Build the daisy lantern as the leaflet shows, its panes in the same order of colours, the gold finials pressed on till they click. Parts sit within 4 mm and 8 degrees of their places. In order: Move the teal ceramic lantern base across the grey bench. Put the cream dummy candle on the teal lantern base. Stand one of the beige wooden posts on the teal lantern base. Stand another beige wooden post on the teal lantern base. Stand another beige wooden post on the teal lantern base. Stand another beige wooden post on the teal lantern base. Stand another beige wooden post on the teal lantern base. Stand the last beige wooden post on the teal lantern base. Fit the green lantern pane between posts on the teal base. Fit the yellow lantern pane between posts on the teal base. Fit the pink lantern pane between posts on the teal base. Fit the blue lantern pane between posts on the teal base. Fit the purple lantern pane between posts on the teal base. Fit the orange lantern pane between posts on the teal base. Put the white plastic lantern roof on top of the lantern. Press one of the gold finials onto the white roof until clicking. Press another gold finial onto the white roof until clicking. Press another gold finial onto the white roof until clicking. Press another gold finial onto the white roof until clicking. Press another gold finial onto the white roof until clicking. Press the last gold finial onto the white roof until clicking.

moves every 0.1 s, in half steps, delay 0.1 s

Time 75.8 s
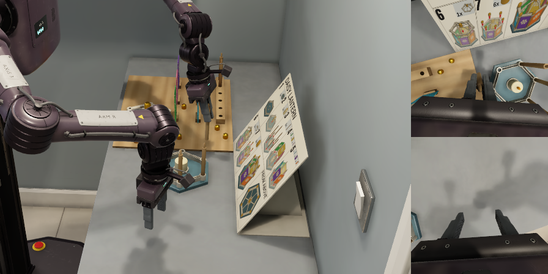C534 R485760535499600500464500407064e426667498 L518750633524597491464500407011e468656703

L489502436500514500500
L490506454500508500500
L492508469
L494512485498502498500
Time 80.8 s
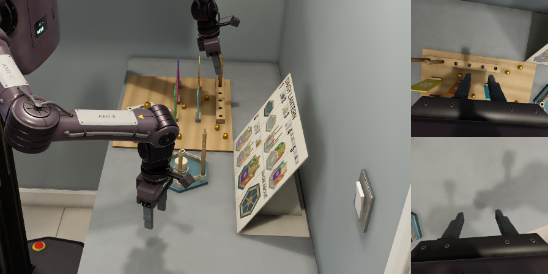C534 R485760536499600500464500407064e426667498 L526740699526597502506500400034e445649728

L510496606500480500500e493494505
L510496600500482498500e500498502
L508508588502482498500
L507528570502488500500
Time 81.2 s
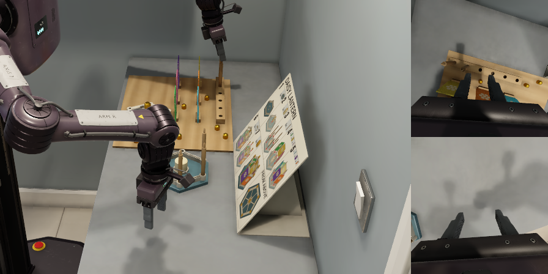C534 R485760536499600500464500407064e426668498 L529740722526597505521500402034e442648731

L504548545500494500500
L501562520
L499562506
L498552500
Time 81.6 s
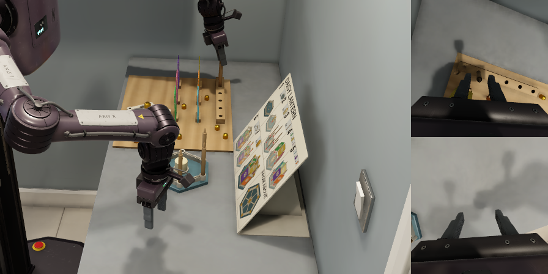C534 R485760536499600500464500407064e426668498 L530752731525597506525500403034e444651729

L496540497
L496528497
L496516499
hold
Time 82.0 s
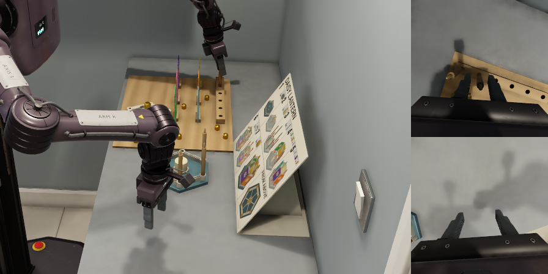C534 R485760536499600500464500407064e426668498 L530760731525597506525500403034e447655726

hold
hold
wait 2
L497496495
L497496494
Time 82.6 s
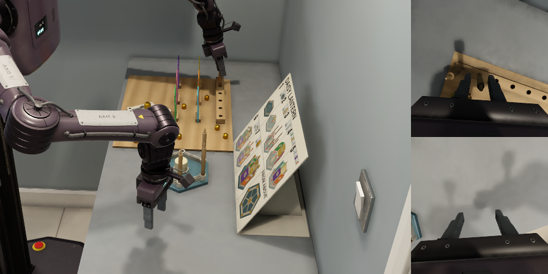C534 R485760536499600500464500407064e426668498 L530761731525597506525500403034e447656726

hold
hold
L496498497500498500466
hold
hold
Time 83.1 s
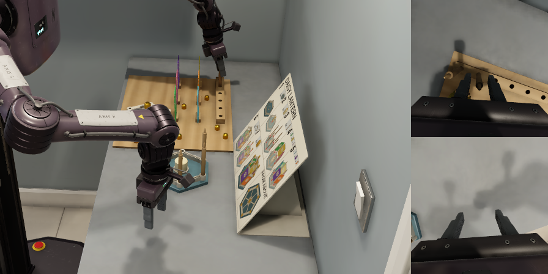C534 R485760536499600500464500407064e426668498 L530761730525597506526500403034e447656726

hold
hold
hold
hold
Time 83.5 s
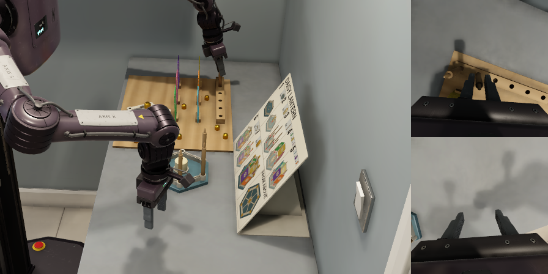C534 R485760536499600500464500407064e426668498 L530761730525597507526500403013e447656726

L498496498
hold
L498474498
L496442497
L489424480500504500500
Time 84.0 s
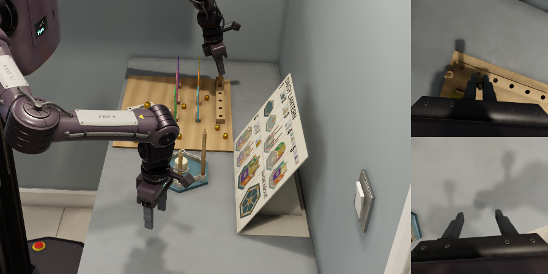C534 R485760536499600500464500407064e426668498 L530759730525597507526500403011e447655727

L480428457500508500500
L471438433500510500500
L465446416500514500500
L460452410500518500500e489480509
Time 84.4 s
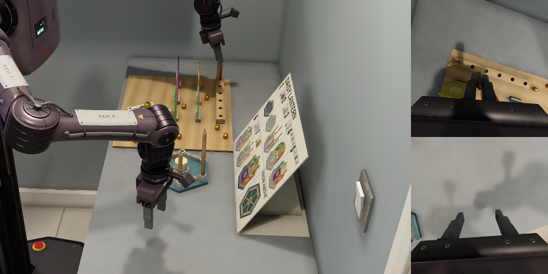C534 R485760536499600500464500407064e426668498 L527744722526597505521500402011e440650731

L460452408500518500500e491484505
L458454405500518500500
L456460405500518502500
L459468404500518502500
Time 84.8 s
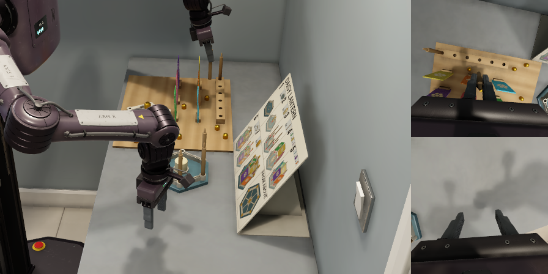C534 R485760536499600500464500407064e427668498 L518734702526596502508500400011e436647734

L459480400500518500500
L458492397500518500500
L455504399500518500500
L455516399498518500500e542506473
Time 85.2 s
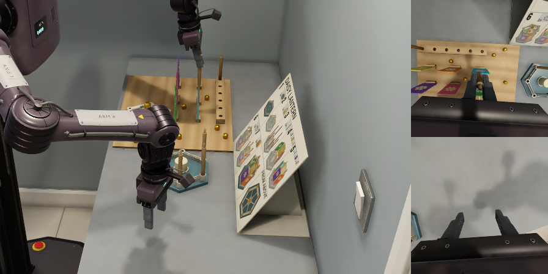C534 R485760536499600500464500407064e427668498 L509729680526597499494501400011e440647732

L455524401498518502500e549506466
L457530403500518500500
L459534403500518500500
L457534403500518500500
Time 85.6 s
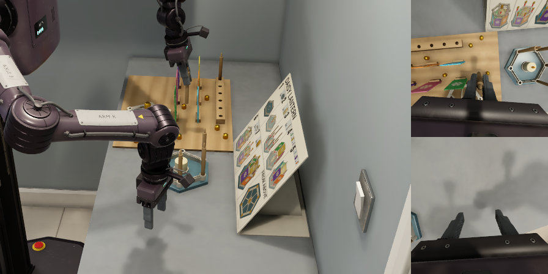C534 R485760536499600500464500407064e427667498 L500734659526597495480501402011e449649725

L457534403500518500500
L456534405500518500500e555526435
L458534407500518500500e554520431
L463530416498516500500
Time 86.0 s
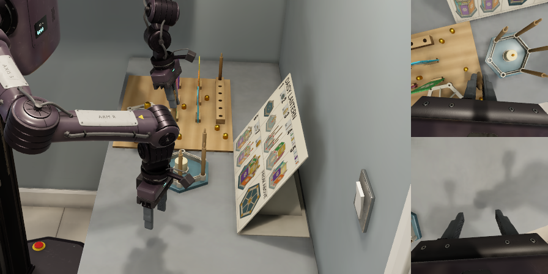C534 R485760535499600500464500407064e427668498 L491742637525597492467501406011e462655713

L467526429498514500500
L473524446500510500500
L481522463500506500500
L489518478
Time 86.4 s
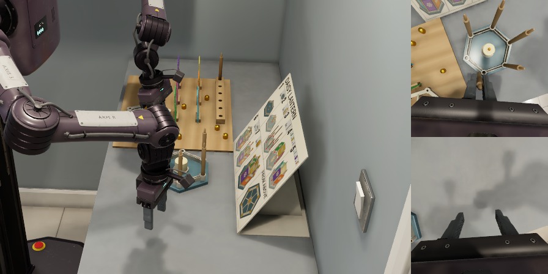C534 R485760535499600500464500407064e426668498 L485749621524597489457501410011e469660700

L495514491
L496510497
hold
hold
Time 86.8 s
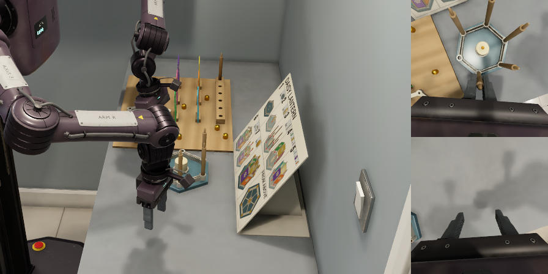C534 R485760535499600500464500407064e426668498 L483752618523597489456500410011e470662697

hold
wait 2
L499500504
hold
hold
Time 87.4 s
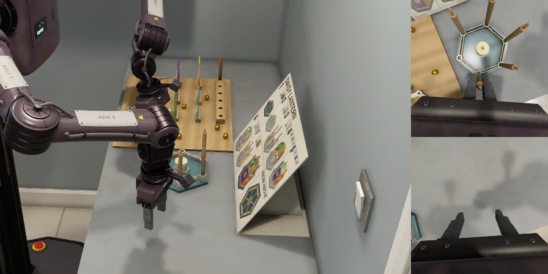C534 R485760535499600500464500407064e426668498 L483753618523597489456500410011e470662697

hold
L498500502
L498504502
L498508502
L498510502
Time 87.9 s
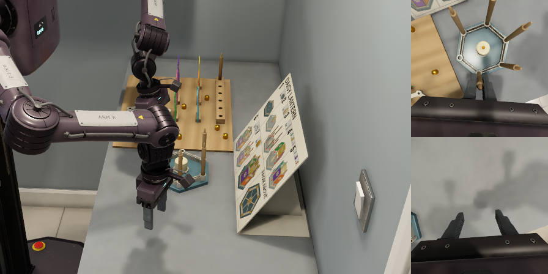C534 R485760535499600500464500407064e426668498 L483753618523597489456500410011e470663697

L498510502
L498510502
L498510502
L498510500
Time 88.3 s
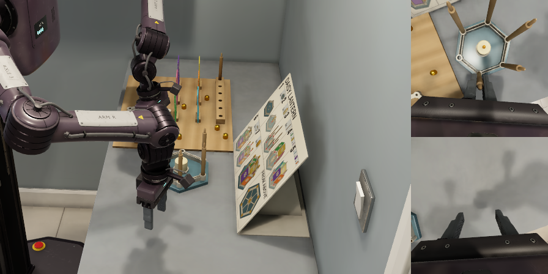C534 R485760535499600500464500407064e426668498 L483756619523597489456500410011e469664697

L498510502
L498510502
L500510502
L498510502
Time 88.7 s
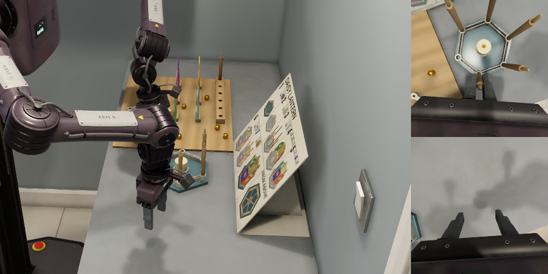C534 R485760535499600500464500407064e426668498 L483758619523597489456500410011e469665697

L498508502
hold
hold
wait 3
L500500500500500500523
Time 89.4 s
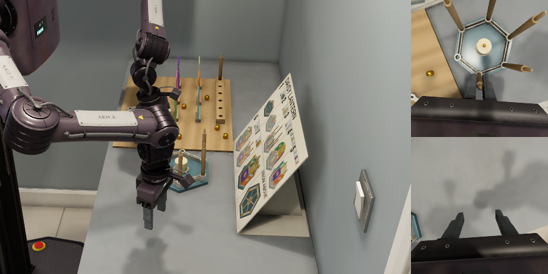C534 R485760535499600500464500407064e426668498 L483760619523597489456500410011e469666697

hold
hold
hold
L498500502
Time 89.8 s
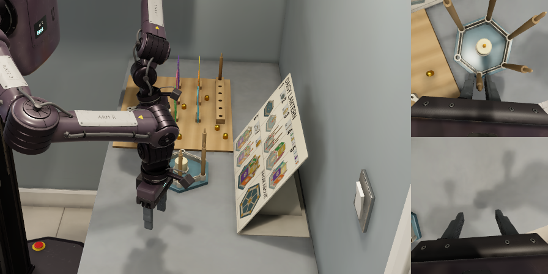C534 R485760535499600500464500407064e426668498 L483760618523597489456500410028e469666697

hold
L498484502
L498454502e508474503
L499432504
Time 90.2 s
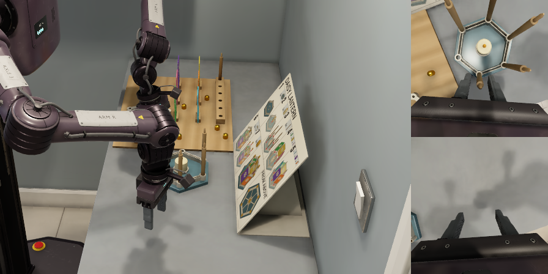C534 R485760535499600500464500407064e426668498 L483755619523597489456500410034e469663697

L502426512
L510436530500498500500
L519456553500492500500
L526474574500488500500
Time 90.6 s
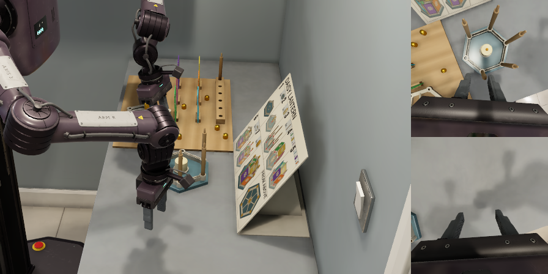C534 R485760535499600501464500407064e426668498 L486742625524597489459500409034e467657704

L532488591500484500500e457480567
L535496600500484500500e448482568
L536498602500484500500e445482565
L537498600500482500500
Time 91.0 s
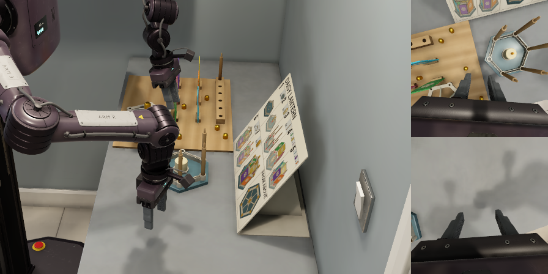C534 R485760536499600500464500407064e426668498 L493741643524597492468500405034e459653716

L535498598500482500500
L535498600500484500500
L537496600500484498500
L537496600500482498500
